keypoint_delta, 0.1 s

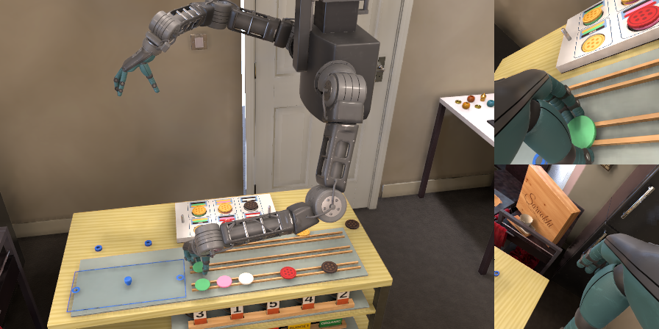R -355 607 1395, 0 100 0, -99 0 -16, 96, tips 15 -12 123, 21 106 124, 4 106 125, -13 107 122. L -156 1071 1078, 1 100 -1, 56 -1 -83, 43, tips 15 -18 125, 24 -75 126, 6 -77 126, -10 -40 66. Base. Camera 1095, 0 54 84, 100 1 0

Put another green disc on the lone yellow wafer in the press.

R500500500 L500499500498500504503500496t500501500i500502500m500501500r500500500 B500500500
